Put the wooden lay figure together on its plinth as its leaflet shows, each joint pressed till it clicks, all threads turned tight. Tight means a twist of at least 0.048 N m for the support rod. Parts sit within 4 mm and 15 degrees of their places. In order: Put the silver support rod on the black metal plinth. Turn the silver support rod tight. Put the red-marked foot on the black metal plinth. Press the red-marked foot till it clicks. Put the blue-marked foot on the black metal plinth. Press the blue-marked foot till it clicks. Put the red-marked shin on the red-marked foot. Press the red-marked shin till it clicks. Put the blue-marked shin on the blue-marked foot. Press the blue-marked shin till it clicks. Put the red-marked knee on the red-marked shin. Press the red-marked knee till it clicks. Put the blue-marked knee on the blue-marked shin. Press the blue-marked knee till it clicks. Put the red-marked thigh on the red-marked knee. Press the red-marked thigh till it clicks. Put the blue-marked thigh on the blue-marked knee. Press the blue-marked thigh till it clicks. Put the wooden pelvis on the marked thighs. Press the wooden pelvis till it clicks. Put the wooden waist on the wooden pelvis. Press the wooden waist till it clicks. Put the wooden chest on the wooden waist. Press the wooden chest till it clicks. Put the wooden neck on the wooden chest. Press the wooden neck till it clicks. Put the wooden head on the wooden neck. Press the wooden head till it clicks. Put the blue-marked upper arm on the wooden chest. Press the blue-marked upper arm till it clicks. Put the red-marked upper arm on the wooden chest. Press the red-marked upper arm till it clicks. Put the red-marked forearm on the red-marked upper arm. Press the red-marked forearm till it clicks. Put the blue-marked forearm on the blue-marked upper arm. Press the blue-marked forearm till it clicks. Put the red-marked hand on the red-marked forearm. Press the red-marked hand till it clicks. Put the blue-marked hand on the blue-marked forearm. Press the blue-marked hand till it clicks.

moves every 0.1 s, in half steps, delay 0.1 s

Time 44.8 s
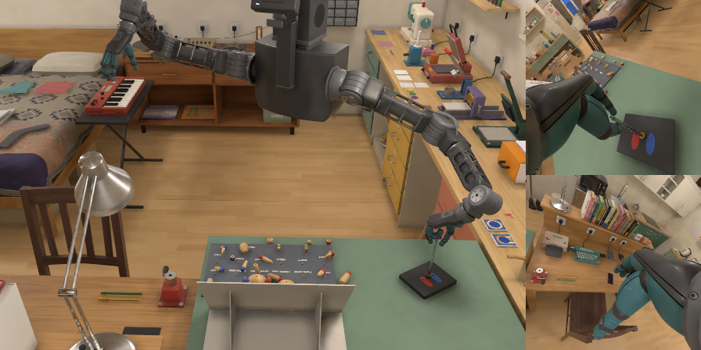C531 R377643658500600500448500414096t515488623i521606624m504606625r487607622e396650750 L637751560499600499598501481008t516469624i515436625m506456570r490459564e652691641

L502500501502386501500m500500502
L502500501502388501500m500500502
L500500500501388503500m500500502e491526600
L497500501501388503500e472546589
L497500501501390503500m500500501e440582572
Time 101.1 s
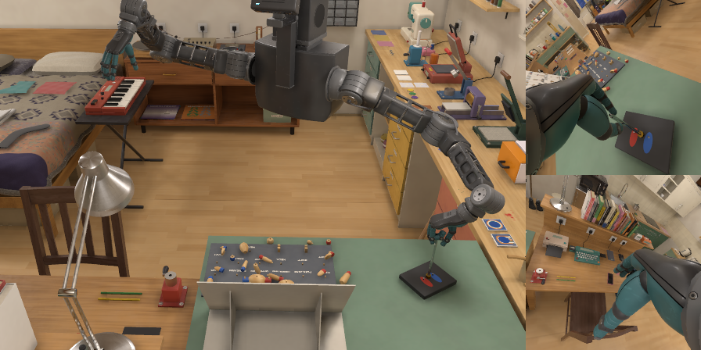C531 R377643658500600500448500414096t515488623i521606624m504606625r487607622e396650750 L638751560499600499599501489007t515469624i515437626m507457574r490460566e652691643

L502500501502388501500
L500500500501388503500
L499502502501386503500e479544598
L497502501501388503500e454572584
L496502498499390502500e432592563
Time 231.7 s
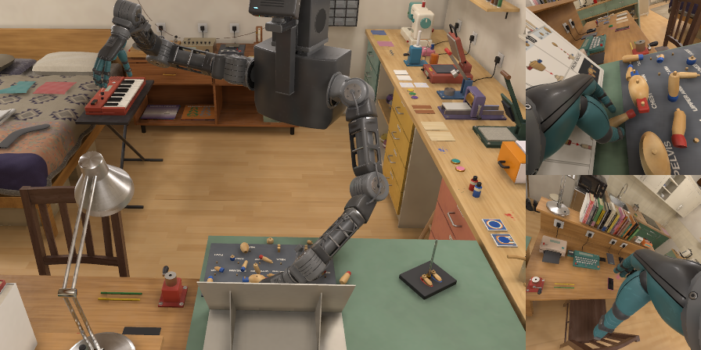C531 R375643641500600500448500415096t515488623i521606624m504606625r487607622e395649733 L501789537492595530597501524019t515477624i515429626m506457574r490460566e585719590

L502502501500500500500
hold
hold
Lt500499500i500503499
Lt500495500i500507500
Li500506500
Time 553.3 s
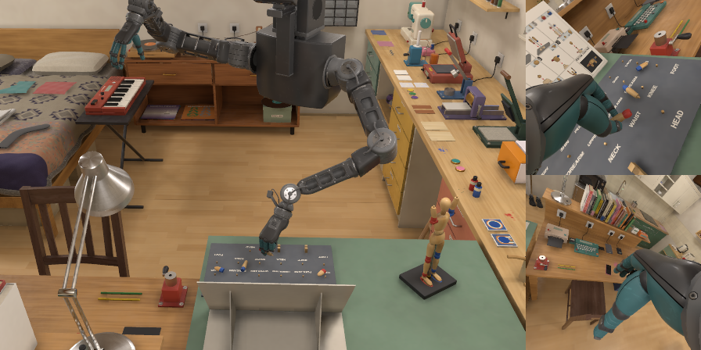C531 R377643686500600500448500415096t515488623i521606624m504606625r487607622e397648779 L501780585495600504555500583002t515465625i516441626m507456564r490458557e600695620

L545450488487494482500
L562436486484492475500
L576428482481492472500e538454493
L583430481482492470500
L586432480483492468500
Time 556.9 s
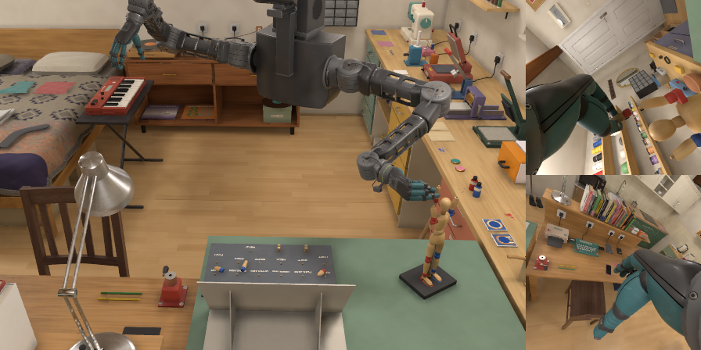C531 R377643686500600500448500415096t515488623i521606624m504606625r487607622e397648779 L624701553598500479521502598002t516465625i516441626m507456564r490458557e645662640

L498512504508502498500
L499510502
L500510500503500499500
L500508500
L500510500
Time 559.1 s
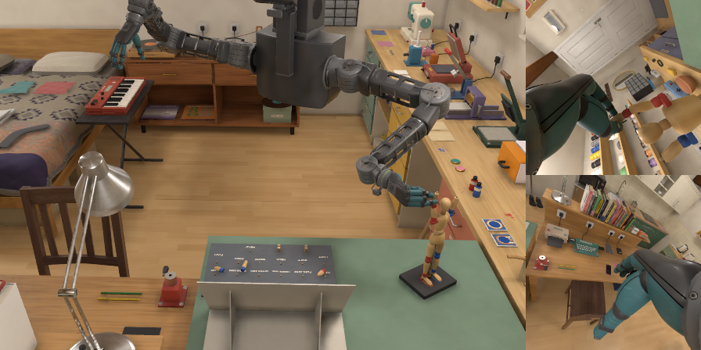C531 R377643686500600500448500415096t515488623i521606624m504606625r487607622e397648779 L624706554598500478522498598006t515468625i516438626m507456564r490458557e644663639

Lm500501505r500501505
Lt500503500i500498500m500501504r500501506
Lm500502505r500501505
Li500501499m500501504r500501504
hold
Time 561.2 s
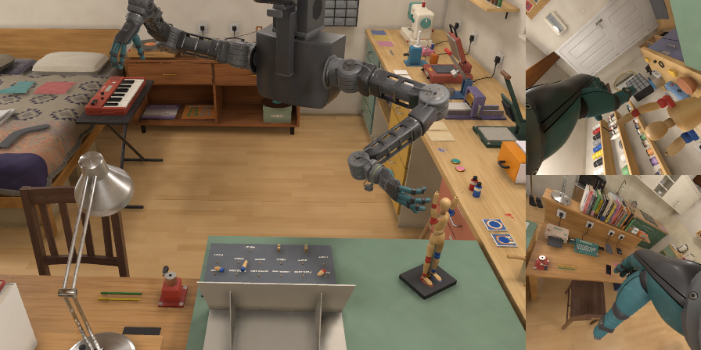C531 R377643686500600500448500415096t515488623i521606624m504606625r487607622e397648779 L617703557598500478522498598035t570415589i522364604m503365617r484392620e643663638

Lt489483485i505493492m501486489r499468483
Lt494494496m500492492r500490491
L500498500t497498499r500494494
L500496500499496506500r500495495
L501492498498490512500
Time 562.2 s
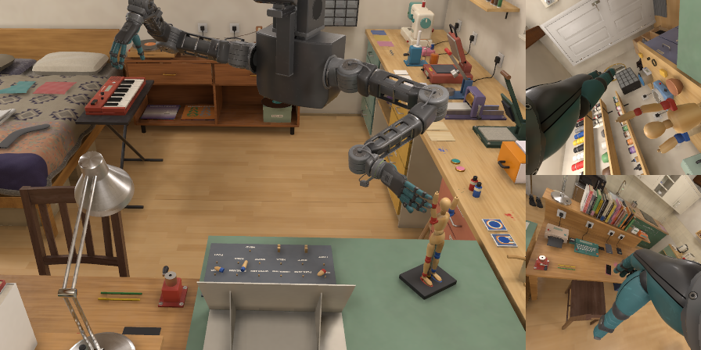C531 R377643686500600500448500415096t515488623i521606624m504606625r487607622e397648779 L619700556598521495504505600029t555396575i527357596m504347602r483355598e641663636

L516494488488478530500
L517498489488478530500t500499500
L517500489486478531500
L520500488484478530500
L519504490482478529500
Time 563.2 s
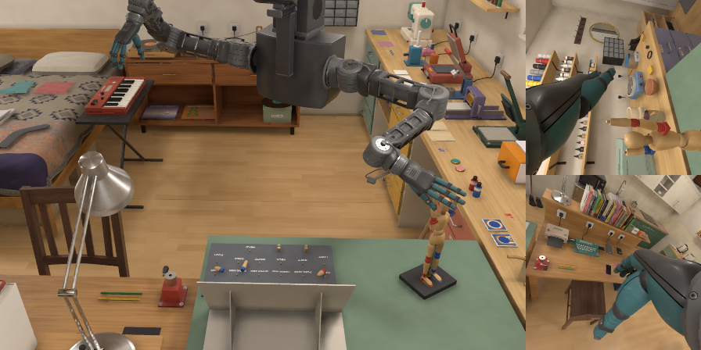C531 R377643686500600500448500415096t515488623i521606624m504606625r487607622e397648779 L627703551572568515459524588029t556396574i527357596m504347602r483355598e641661635

L515512492474482522500
L516512495472482521500
L516514495471482521500
L516514495469482520500
L514516496470484518500
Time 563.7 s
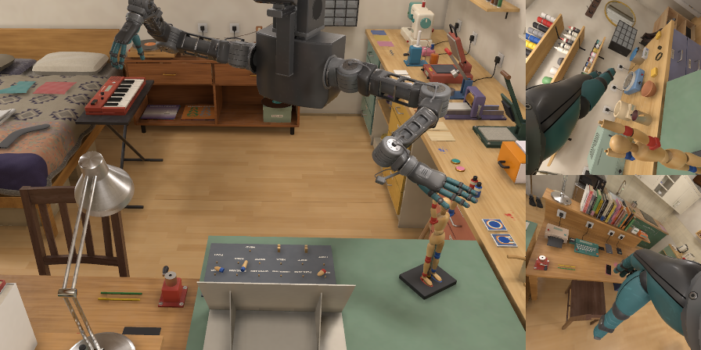C531 R377643686500600500448500415096t515488623i521606624m504606625r487607622e397648779 L630707550555583506440534573029t556396574i527357596m504347602r483355598e643661638

L513518498468484517500
L512518499467484514500
L507520499467484511500
L506520501467486510500
L504516502476490507500
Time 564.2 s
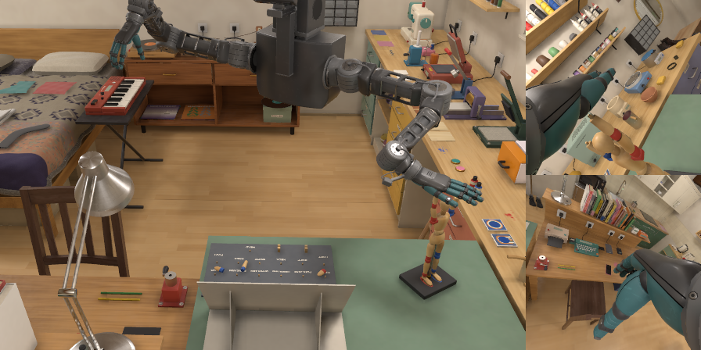C531 R377643686500600500448500415096t515488623i521606624m504606625r487607622e397648779 L632712549545589488427544552029t556396574i527357596m504347602r483355598e645660640

L502510501484494505500
hold
hold
L500500500498500499500
hold
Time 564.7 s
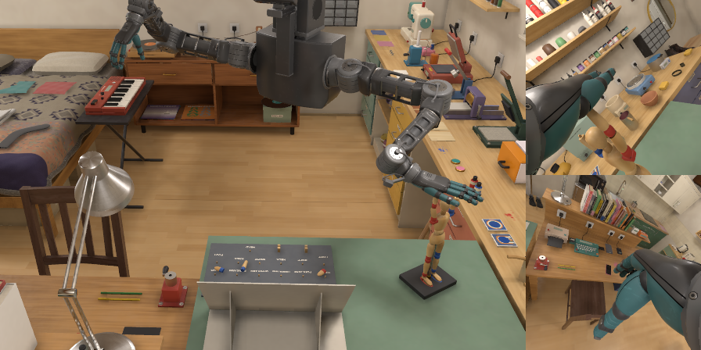C531 R377643686500600500448500415096t515488623i521606624m504606625r487607622e397648779 L633713548544588483425546547029t556396574i527357596m504347602r483355598e645660641

L500500500
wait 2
L500500500
L501504498
L503510499
L503514499500502500500
L500512500
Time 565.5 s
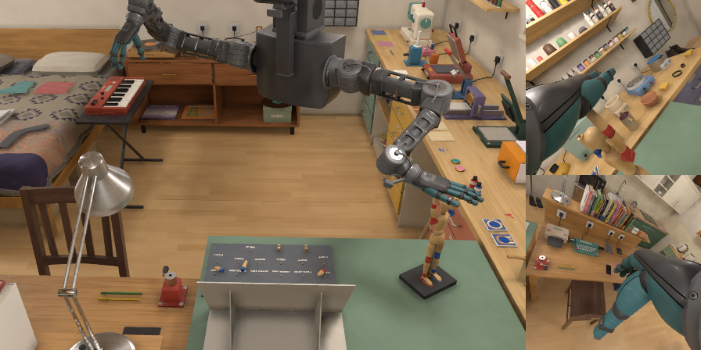C531 R377643686500600500448500415096t515488623i521606624m504606625r487607622e397648779 L633714548544588482425547547029t556396574i527357596m504347602r483355598e645660641

L500512500
L500512500
L500512500
L498510499
L496510498
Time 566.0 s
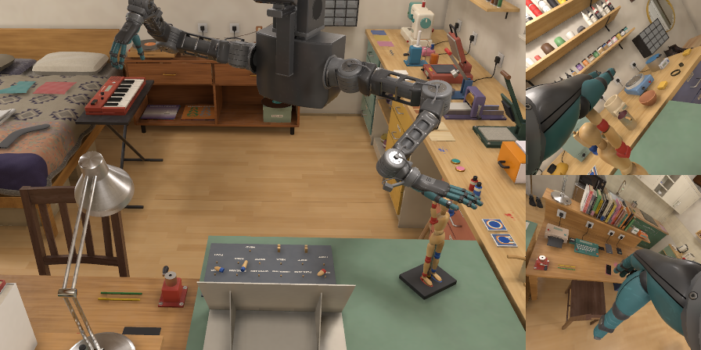C531 R377643686500600500448500415096t515488623i521606624m504606625r487607622e397648779 L633717548544588482425547547029t556396574i527357596m504347602r483355598e645661640

L496512498
L496516500
L496518500
L496522500
L496524500
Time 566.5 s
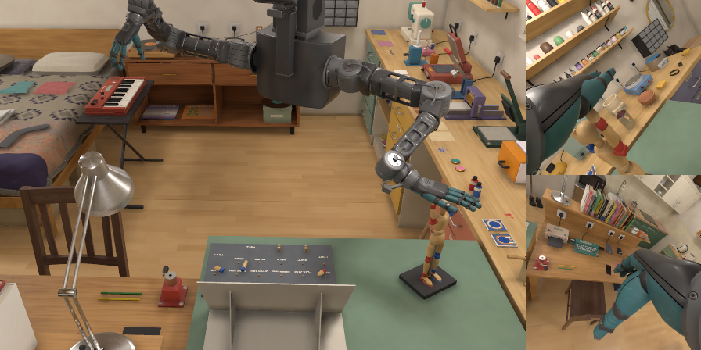C531 R377643686500600500448500415096t515488623i521606624m504606625r487607622e397648779 L632718547543588482425546547029t556396574i527357596m504347602r483355598e644661639

L495526502
L495530504
L495532504
L496526503
R499500502 L501502503500500500500
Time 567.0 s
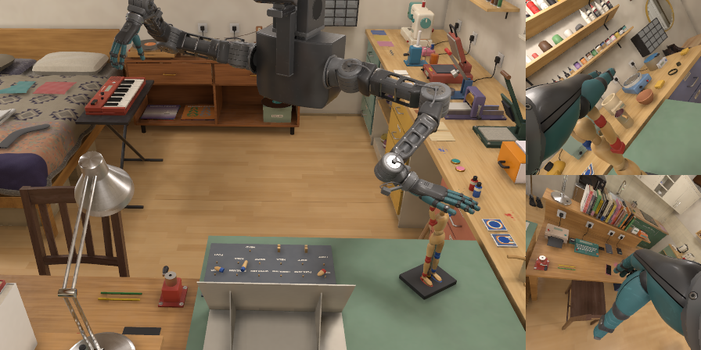C531 R377643686500600500448500415096t515488623i521606624m504606625r487607622e397648779 L631720547542589482424546547029t556396574i527357596m504347602r483355598e643662638

hold
hold
hold
L496506500502500496500
hold
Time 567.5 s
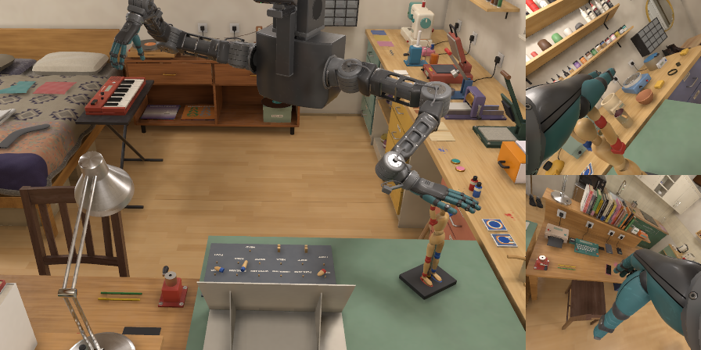C531 R377643686500600500448500415096t515488623i521606624m504606625r487607622e397649779 L632719547541589481424545547029t556396574i527357596m504347602r483355598e644661639

L497504501
L501498503502500496500
L503486504503500495500
L501470503501500494500
L489464494
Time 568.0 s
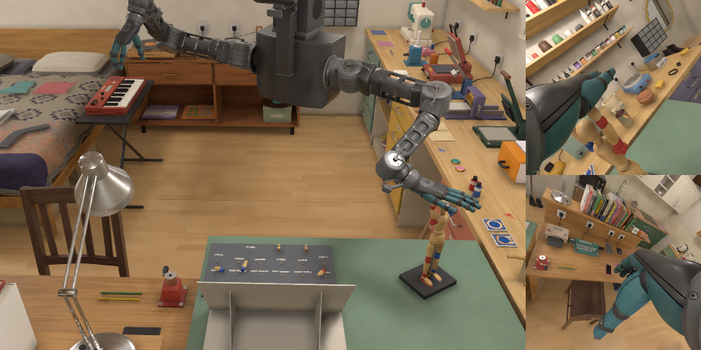C531 R377643686500600500448500415096t515488623i521606624m504606625r487607622e397649779 L632717548543589482425546548029t556396574i527357596m504347602r483355598e644661640

L470468484
L451480473501500498500
L440492468
L445498471
L459502480
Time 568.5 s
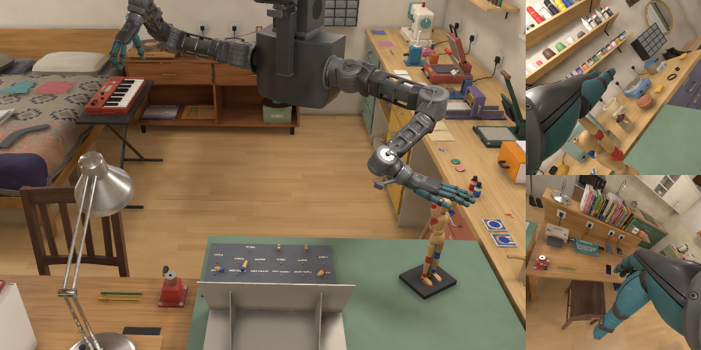C531 R377643686500600500448500415096t515488623i521606624m504606625r487607622e397648779 L622712542544588482426547548029t556396574i527357596m504347602r483355598e638665632

L479500489
L491500495
hold
hold
hold
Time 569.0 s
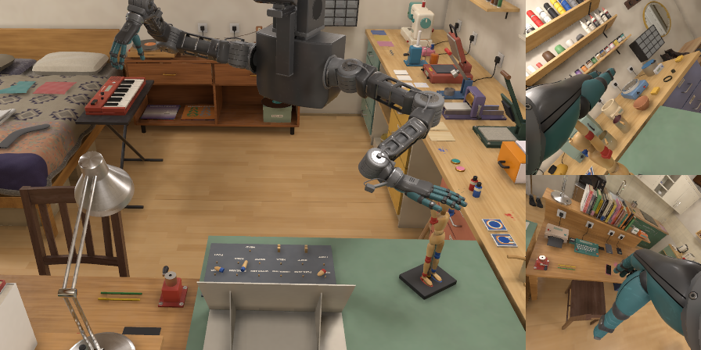C531 R377643686500600500448500415096t515488623i521606624m504606625r487607622e397648779 L618712540544588482426547548029t556396574i527357596m504347602r483355598e635666631

Lt503502501i499501502m500501501
Lt519519512i496509511m499518514r500509508
Lt521548530i491522520m499571522r502548523
Lt500576544i490532523m501602491r505591505
Lt457591540i492529517m503587461r507591466
Lt442573522m503543455r506557447
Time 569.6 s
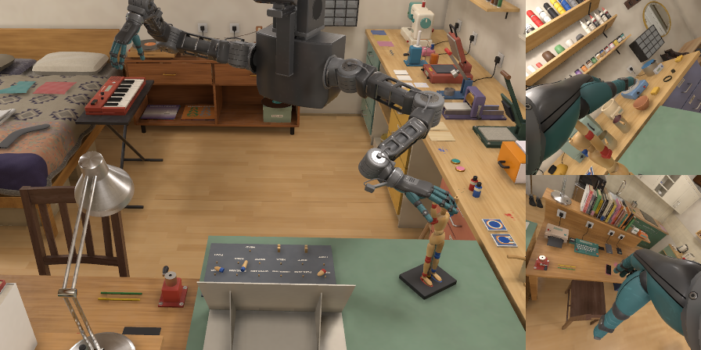C531 R377643686500600500448500415096t515488623i521606624m504606625r487607622e397648779 L618712540544588482426547548028t572452611i517382618m504434614r485425617e636666631

Lt458540506
Lt480520497m500502493
Lt492509498m500500495r500500496
Lt493506498
hold
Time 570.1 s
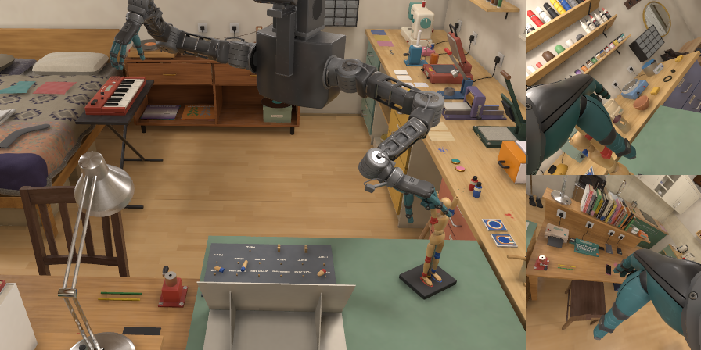C531 R377643686500600500448500415096t515488623i521606624m504606625r487607622e397648779 L618712540544588482426547548071t518512623i515394623m506457576r490460566e636666631

Lt498500500m500500499
Lt500495502i500505502
L497500496t500485501i500519502
L495498493501502498500t500487501i500518502
L493494483503506495500t500488500
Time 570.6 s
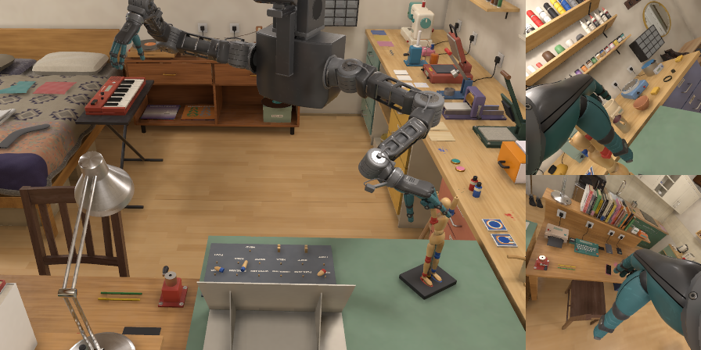C531 R377643686500600500448500415096t515488623i521606624m504606625r487607622e397648779 L618712540545588482426547548057t515503625i515406626m506456575r490460566e635666630

L495490475505512491500t500489500i500510500
L486492472506520485500t500488500i500511500
L471502478507528479500t500488500i500511500
L450516491506530476500t500489500i500511500
L436528509504532475500t500491500i500506500
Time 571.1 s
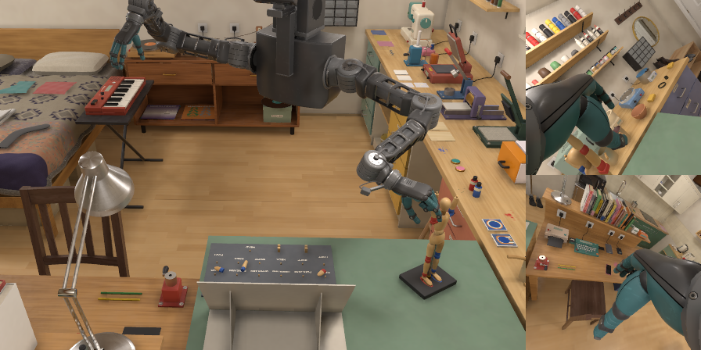C531 R377643686500600500448500415096t515488623i521606624m504606625r487607622e397648779 L613711534552583479441553561031t515486625i515423626m506456575r490460566e632668628

L424534518502532476500t500491500i500506500
L423540524502532476500t500499499i500505499m500500499
L419540527501532478500t500501500i500503500m500499500e483510489
L419544531501534478500t500499500i500503500m500499500e486516492
L418542530498534478500t500493499i500506499m500500498r500500498e482518490
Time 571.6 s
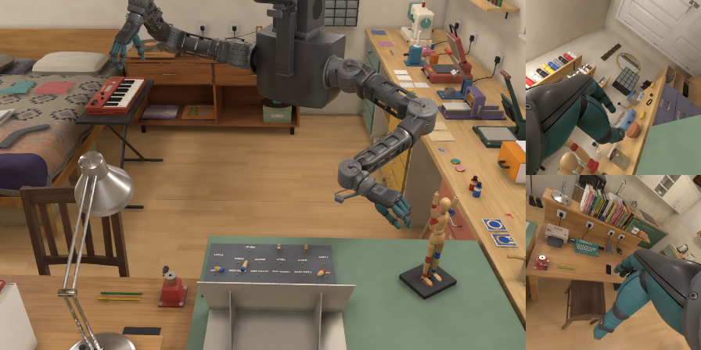C531 R377643686500600500448500415096t515488623i521606624m504606625r487607622e397648779 L595720539560571464472561574021t515479624i515431625m506456574r490460566e629672626

L418548533498534478500t500499500i500500499m500501500r500501500
L414546533498534478500t500499500i500498500r500500501
L414550538498534478500r500500501
L414548538497536480500m500500501
L414550538498536483500
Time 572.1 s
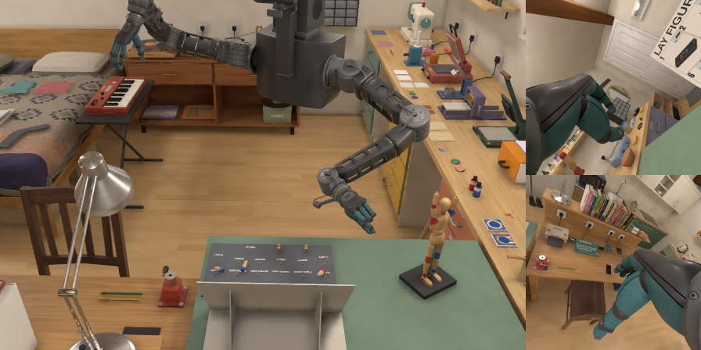C531 R377643686500600500448500415096t515488623i521606624m504606625r487607622e397648779 L573731547559559445507564576017t515476624i515431625m506457574r490460566e623679624

L414550538500536484500e469526490
L414550538500536484500e467524489
L415548536500538484500e469522490
L416548537500538484500e470524493
L416548537500538484500e469524495
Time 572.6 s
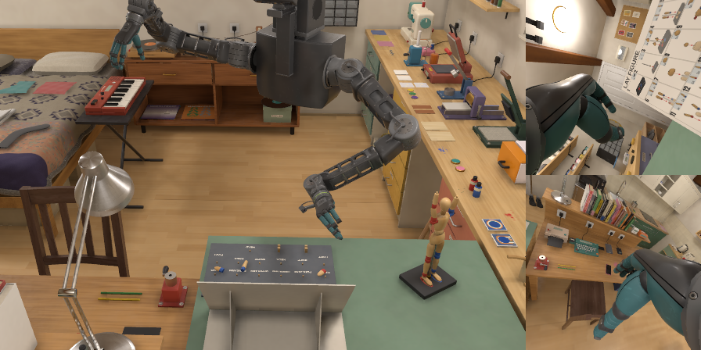C531 R377643686500600500448500415096t515488623i521606624m504606625r487607622e397649779 L551743556546551427540562568017t515476624i515430625m506457574r490460566e615685621

L419548536501536485500e469522495
L421548532504536484500e469520495
L424546532504538484500e472516494
L426544533504538484500e472512494
L428542532502536483500
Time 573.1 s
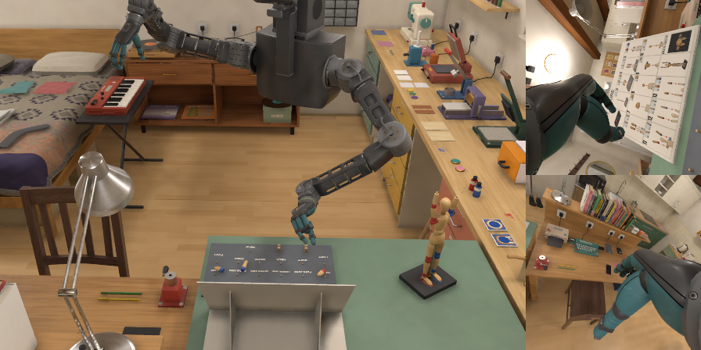C531 R377643686500600500448500415096t515488623i521606624m504606625r487607622e397649779 L530755565527547416568553551017t515476624i515430625m506457574r490460566e607690620

L427540529503536481500
L431542526505536482500
L434540526505536482500
L435540524506536481500e466502491
L435540524504536480500e465498490
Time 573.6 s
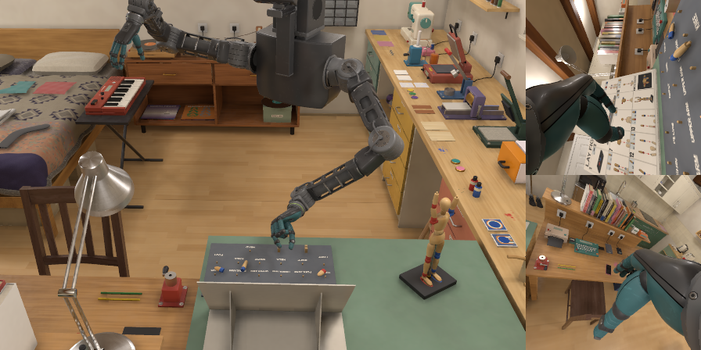C531 R377643686500600500448500415096t515488623i521606624m504606625r487607622e397648779 L512765572507547412588539528017t515476624i515430625m506457574r490460566e600693619

L436538522504534480500e465498490
L440540522505534478500e464500492
L439538520505534478500e461500492
L440538518505532478500e458496493
L441538516506532476500
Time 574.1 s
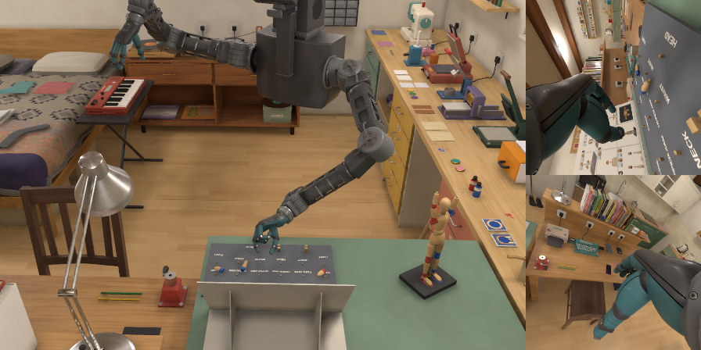C531 R377643686500600500448500415096t515488623i521606624m504606625r487607622e397648779 L495775578490550414598521501017t515476624i515430625m506457574r490460566e589692617

L444538511504532475500
L449536506504530475500
L458530502502524480500
L470522500501516485500
L485514499502508492500
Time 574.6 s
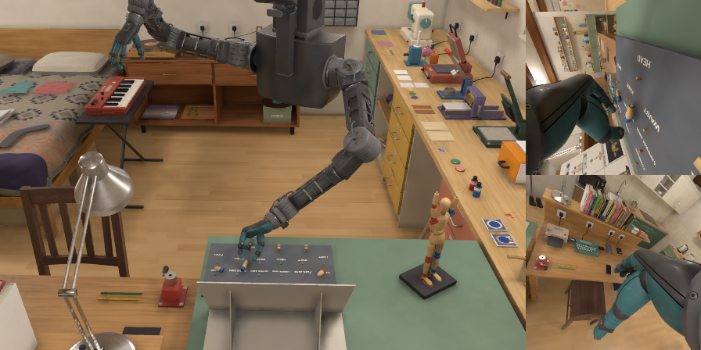C531 R377643686500600500448500415096t515488623i521606624m504606625r487607622e397648779 L483784580480555419597502477017t515476624i515430625m506457574r490460566e579692616

hold
hold
hold
hold
L501504498
L502508496500502500500
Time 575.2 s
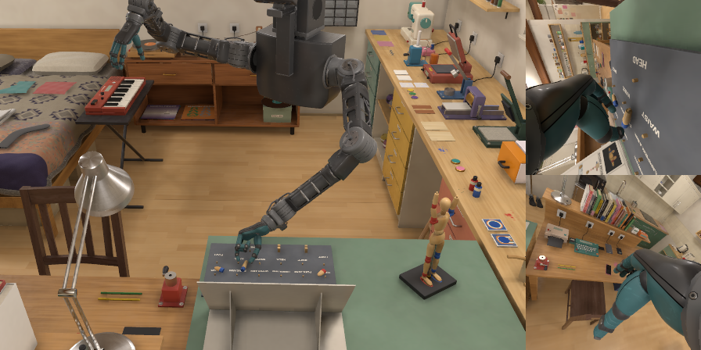C531 R377643686500600500448500415096t515488623i521606624m504606625r487607622e397648779 L481786580479556420597500475017t515476624i515430625m506457574r490460566e578692616

L502512496
L500512496
L499512497
L499512497
L502512496500502500500
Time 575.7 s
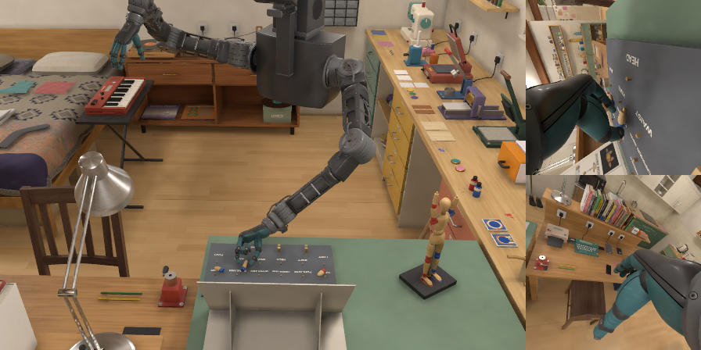C531 R377643686500600500448500415096t515488623i521606624m504606625r487607622e397648779 L481789579479556420597500474017t515476624i515430625m506457574r490460566e577694617

L499512497
L501512498
L498510499e488502501
Le492498498
L500500500e504502502
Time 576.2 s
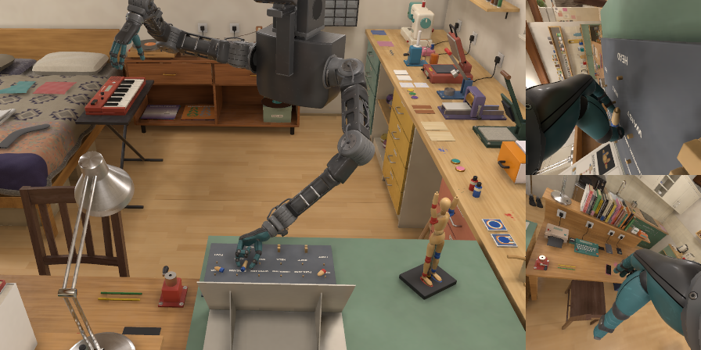C531 R377643686500600500448500415096t515488623i521606624m504606625r487607622e397649779 L481791578478556420596500473017t515476624i515431625m506457574r490460566e576696618

hold
hold
hold
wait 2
Lt501495500i500505500
Lt500495500
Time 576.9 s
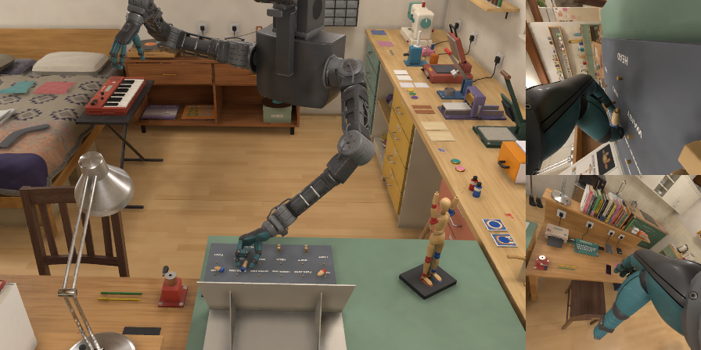C531 R377643686500600500448500415096t515488623i521606624m504606625r487607622e397648779 L481791579478556420596500473017t515476624i515430625m506457574r490460566e577696618

Li500505500
Lt500496500i500506500
Lt500496500i500506500
Lt500496500i500506500
Lt500496500i501506500
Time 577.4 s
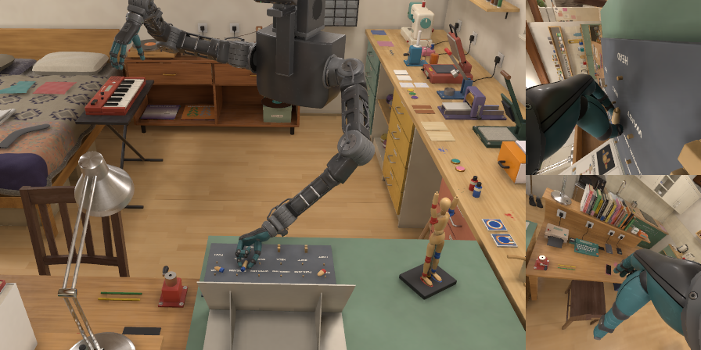C531 R377643686500600500448500415096t515488623i521606624m504606625r487607622e397648779 L481791578478556420596500473007t515469624i515438626m506457574r490460566e577696618

Lt500496500i501507500
Lt500498500i500504499
Lt501496499i501506498m500500499r500500499
Lt501494498i501508497m500500497r500500497
L500496500t501496498i501505498
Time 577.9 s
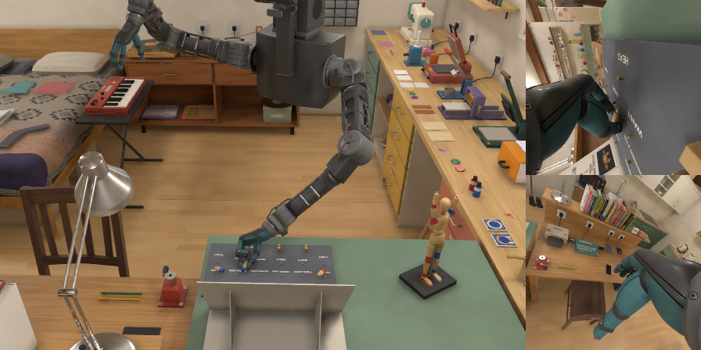C531 R377643686500600500448500415096t515488623i521606624m504606625r487607622e397648779 L481791578478556420596500473003t515468625i516441626m506457574r490460566e577696618

L500488500m500500497r500500497
L500474500m500500497r500499497
L500464500t501495499m500500497
L500462500
L500468500
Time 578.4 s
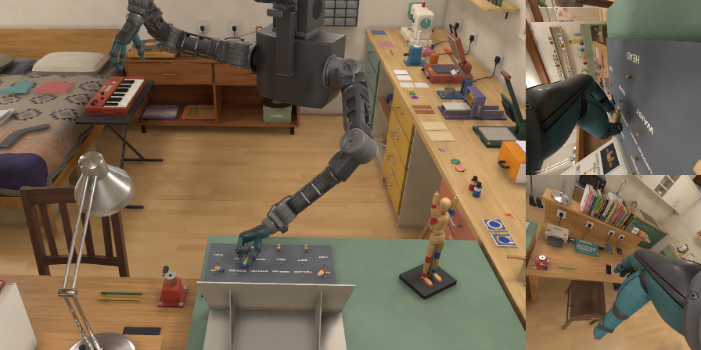C531 R377643686500600500448500415096t515488623i521606624m504606625r487607622e397648779 L481785578478556420596500473004t515468624i516442625m507457569r490459561e579692616

L500482500
hold
L500500500
hold
hold
L505490498503494499500
